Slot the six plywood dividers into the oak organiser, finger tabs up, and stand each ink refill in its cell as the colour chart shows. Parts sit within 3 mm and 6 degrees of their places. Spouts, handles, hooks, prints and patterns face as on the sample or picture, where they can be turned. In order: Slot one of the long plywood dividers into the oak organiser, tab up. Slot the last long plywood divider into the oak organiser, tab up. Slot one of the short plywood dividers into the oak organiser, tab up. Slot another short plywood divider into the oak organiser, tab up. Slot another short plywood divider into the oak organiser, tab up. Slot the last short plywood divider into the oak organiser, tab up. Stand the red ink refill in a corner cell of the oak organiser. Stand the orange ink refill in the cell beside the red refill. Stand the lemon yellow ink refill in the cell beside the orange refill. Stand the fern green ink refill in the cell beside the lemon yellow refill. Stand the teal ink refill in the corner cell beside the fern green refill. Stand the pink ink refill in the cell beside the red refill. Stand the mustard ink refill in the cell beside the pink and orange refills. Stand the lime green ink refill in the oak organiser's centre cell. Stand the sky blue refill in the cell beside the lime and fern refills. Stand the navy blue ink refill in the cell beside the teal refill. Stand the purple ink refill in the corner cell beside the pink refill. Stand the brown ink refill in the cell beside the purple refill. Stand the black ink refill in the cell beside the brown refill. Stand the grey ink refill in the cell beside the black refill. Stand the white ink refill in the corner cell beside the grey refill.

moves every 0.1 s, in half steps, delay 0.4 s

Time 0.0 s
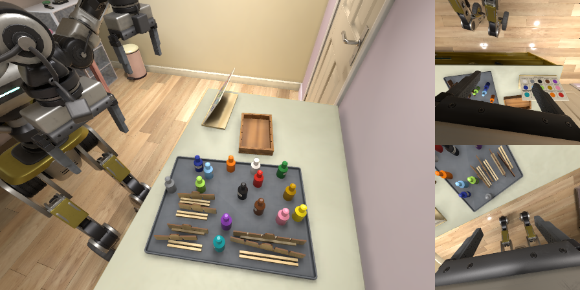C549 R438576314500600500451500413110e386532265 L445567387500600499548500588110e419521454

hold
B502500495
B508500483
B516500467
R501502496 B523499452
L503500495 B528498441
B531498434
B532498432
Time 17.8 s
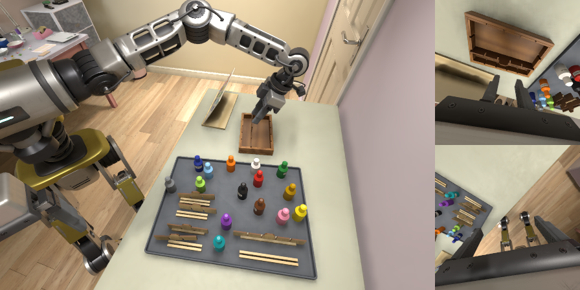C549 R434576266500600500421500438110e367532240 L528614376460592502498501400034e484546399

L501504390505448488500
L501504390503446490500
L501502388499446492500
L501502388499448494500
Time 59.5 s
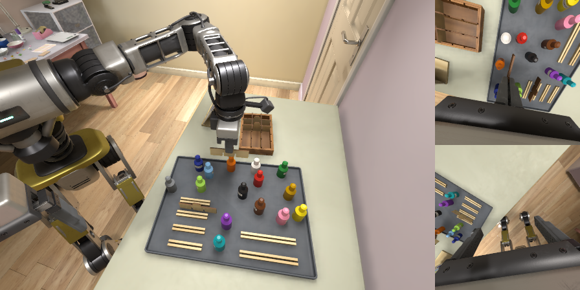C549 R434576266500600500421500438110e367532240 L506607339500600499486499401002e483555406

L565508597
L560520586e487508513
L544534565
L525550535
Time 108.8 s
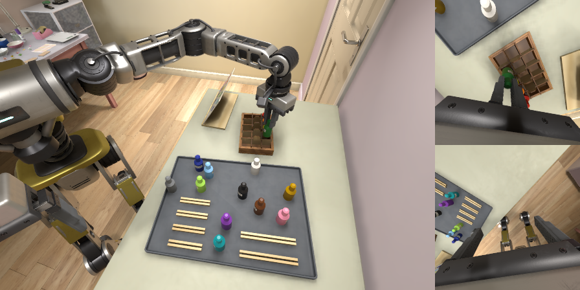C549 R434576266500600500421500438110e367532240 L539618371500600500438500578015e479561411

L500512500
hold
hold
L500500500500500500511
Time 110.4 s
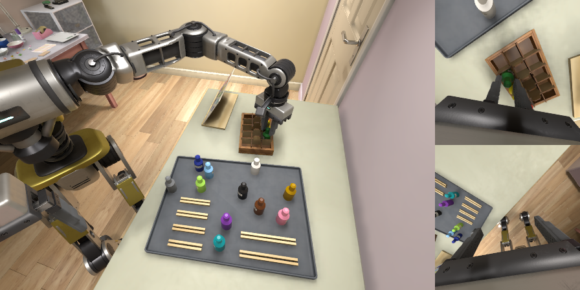C549 R434576266500600500421500438110e367532240 L540624371500600500438500578026e480562411

L453502401500496500500
L454504399500494500500
L452504399
L452504399500496502500e526528440
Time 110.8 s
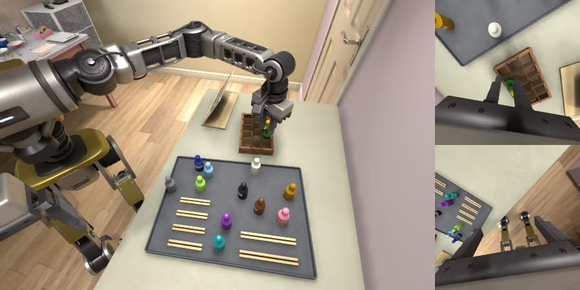C549 R434576266500600500421500438110e367532240 L534616360501600500436500577026e481563409

L453504401500496502500e525524434
L453502401498496500500e521530428
L451504401498496500500e518532421
L451504401500496500500
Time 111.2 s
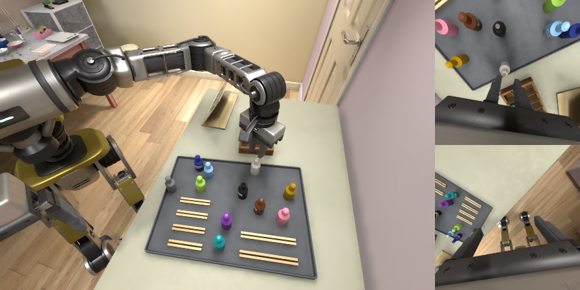C549 R434576266500600500421500438110e367532240 L524617338500600500434500575026e486570400

L454502399500496500500
L454502399500494500500
L453504403e500502414
L457502409500496500500e498492421
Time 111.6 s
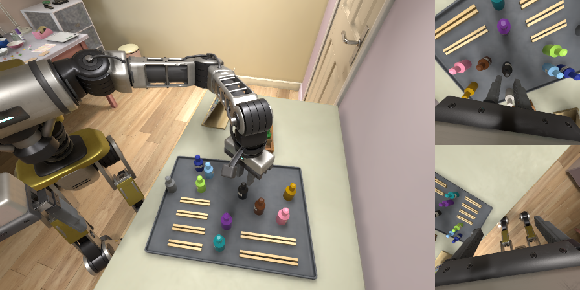C549 R434576266500600500421500438110e367532240 L513617316500600500431500573026e491576384

L467500430
L476502453
L488502477
hold
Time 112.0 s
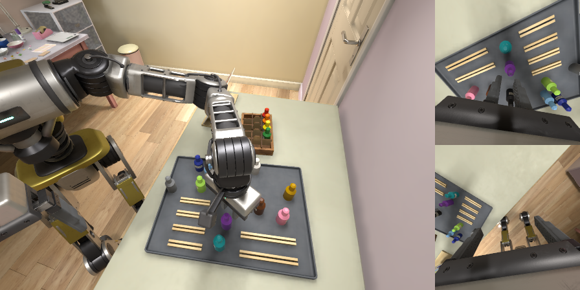C549 R434576266500600500421500438110e367532240 L503618295500600501429499570026e492580364

hold
hold
L498512500
L496524500
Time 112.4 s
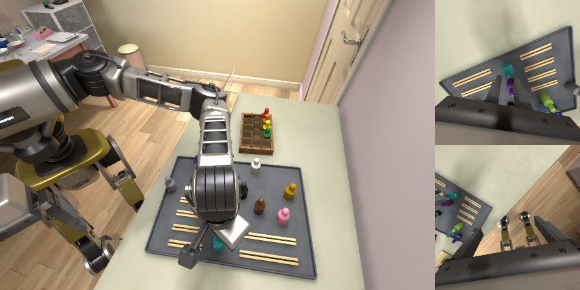C549 R434576266500600500421500438110e367532240 L497618283500600501428499569026e491579353

L496530500
L498530500
L500526500
L500524500
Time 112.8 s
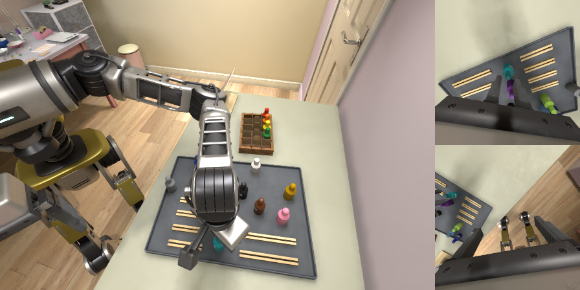C549 R434576266500600500421500438110e367532240 L497620283500600501428500570026e491580353

hold
L500504500
L500500500
hold
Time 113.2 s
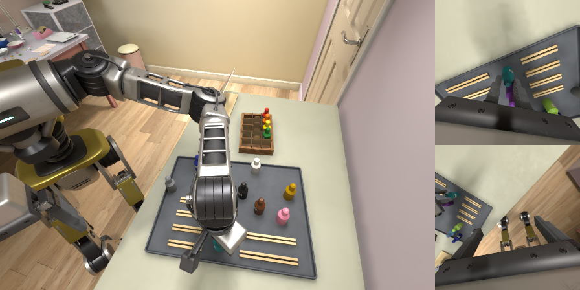C549 R434576266500600500421500438110e367532240 L497626283500600501428500570026e490582354

L500500500500498500474
hold
hold
hold
L500496500
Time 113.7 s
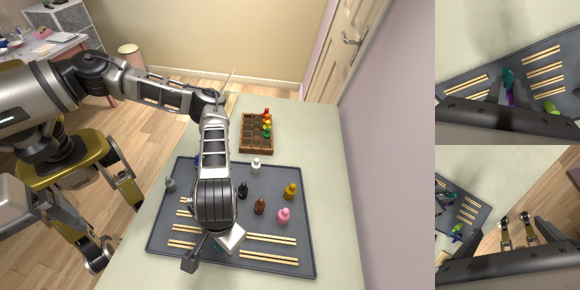C549 R434576266500600500421500438110e367532240 L496627283500600501428500569023e490583354

L500476500
L500450500
L500426500e507464493
L502412504e510442499
L514414523e514428521
L525430549e513438548
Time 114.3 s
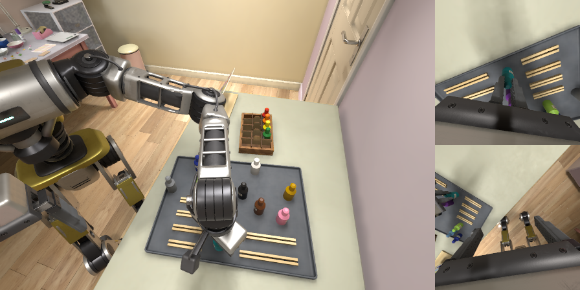C549 R434576266500600500421500438110e367532240 L496625283500600501428500569014e490582354

L541460578e509470571
L551486597500502500500e505488589
L556500606
L556500606
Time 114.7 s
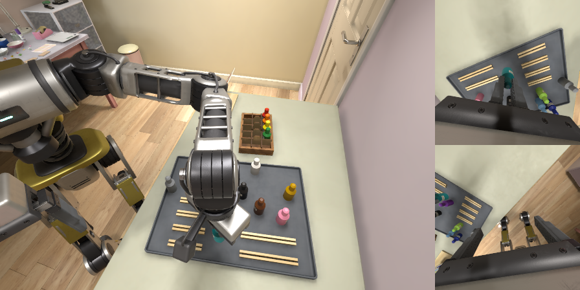C549 R434576266500600500421500438110e367531240 L498608285500600501428500569014e493570355

L554498606
L554500606
L556500604
L556500604
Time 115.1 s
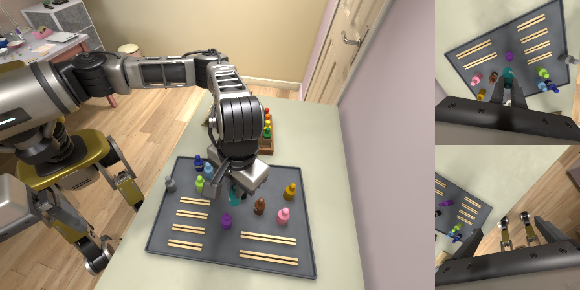C549 R434577266500600500421500438110e367532240 L508603305500600500428500569014e494566373

L554500606
L554500606
L554500604e478486544
L553502600
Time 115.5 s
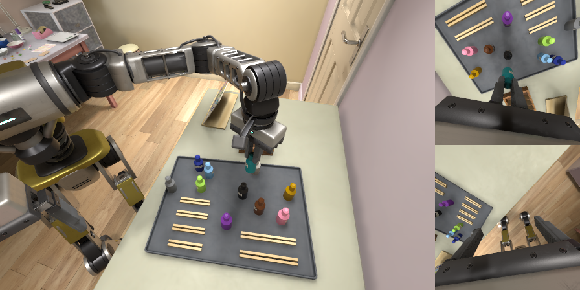C549 R434576266500600500421500438110e367532240 L520602328500600500428500569014e490565391

L539512576502500500500
L524520547
L512514519
L503504506
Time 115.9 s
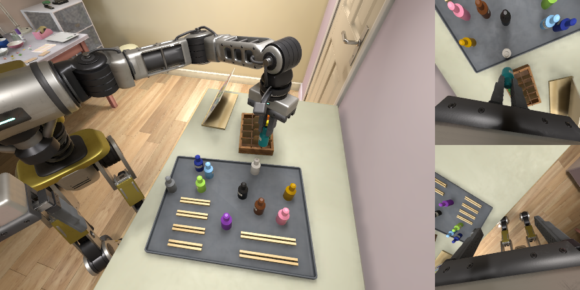C549 R434576266500600500421500438110e367532240 L532602351500600500428500569014e485564403

hold
hold
hold
hold
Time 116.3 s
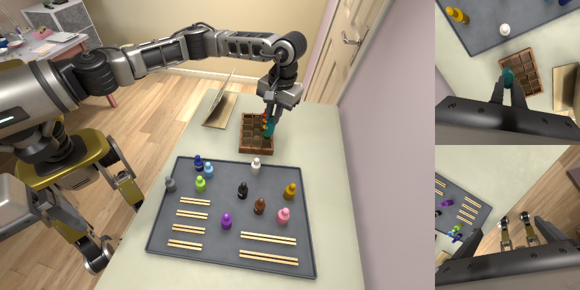C549 R434577266500600500421500438110e367532240 L538605363500600501428499570014e483563407

L500500498
hold
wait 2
L498520500
L498542500500498500500
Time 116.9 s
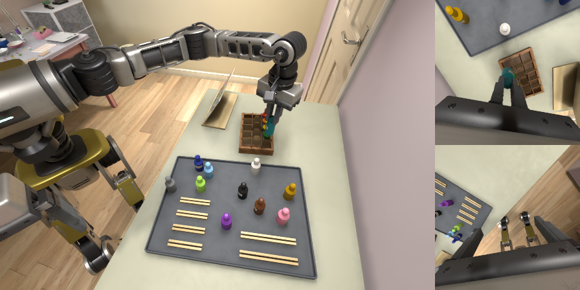C549 R434576266500600500421500438110e367532240 L538605363500600501428499569014e483563407

L500548500
L500544500
L500542500
L500540500
L500538500
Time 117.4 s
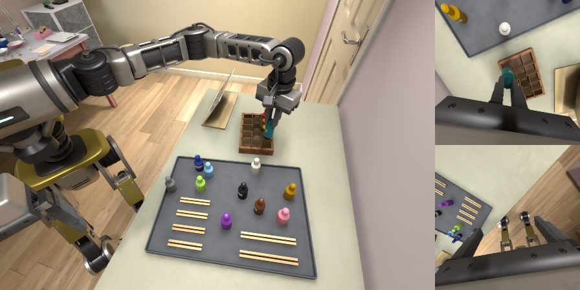C549 R434576266500600500421500438110e367532240 L538610363500600501428499569014e482563407

L500532498
L500528498
L500522500
L500512500
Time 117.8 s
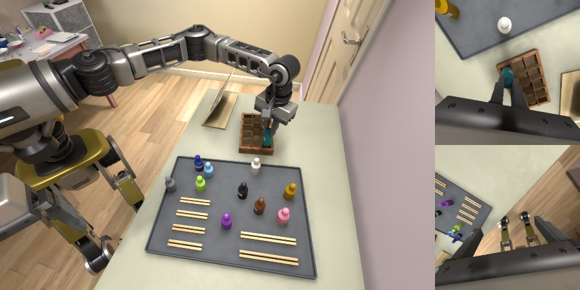C549 R434576266500600500421500438110e367532240 L538619363500600501427499569014e482564408

hold
hold
L500500500500500500512
hold
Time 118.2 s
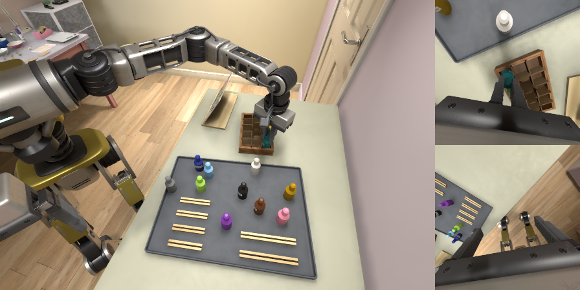C549 R434576266500600500421500438110e367532240 L538626363500600501427499569014e482564407

hold
hold
L500496500
L500476500
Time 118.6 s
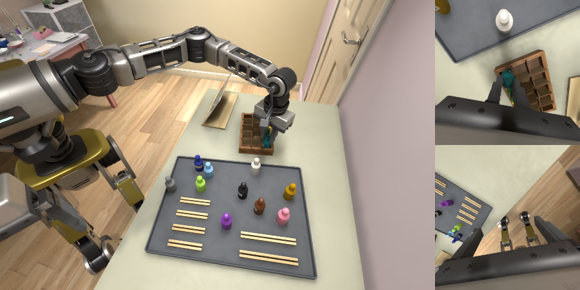C549 R434576266500600500421500438110e367532240 L538626363500600501427499569026e482564407

L501456494500494498500
L500454464500470498500
L501464428500444500500
L502482402500424500500
L503498390500412500500
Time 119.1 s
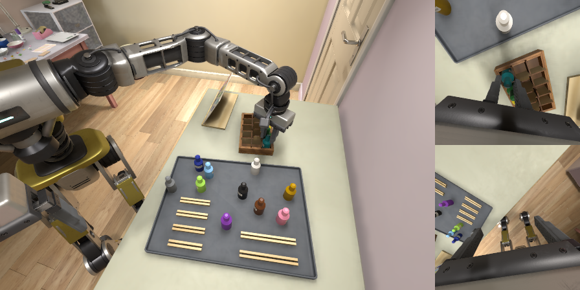C549 R434576266500600500421500438110e367532240 L538624363500600501427499569026e482564407

L501504384500408500500
L501504382500406498500
L501504382500406498500
L501504386498406498500
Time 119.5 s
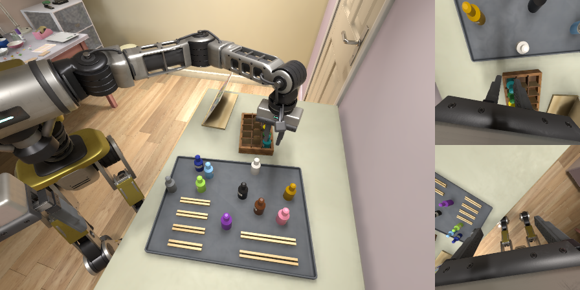C549 R434576266500600500421500438110e367532240 L538616349500600501407500538026e487566399

L503504392498412498500
L502504400500420500500
L501504424500438500500
L501502452500460498500
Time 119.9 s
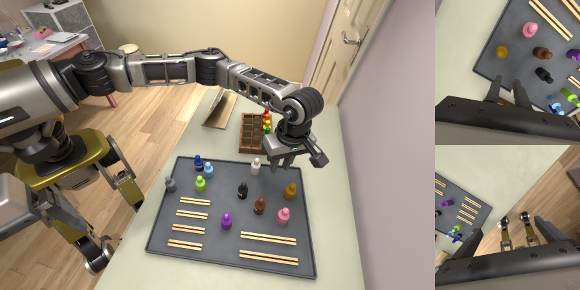C549 R434576266500600500421500438110e367532240 L539617323500600501405500469026e493570378

L500500478500480498500
L501500494
hold
hold
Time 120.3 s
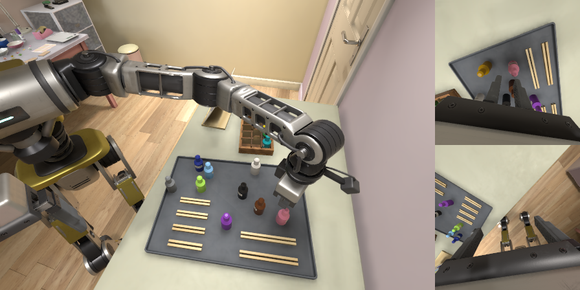C549 R434576266500600500421500438110e367532240 L539618302499600500438500422026e493571357

hold
hold
hold
hold
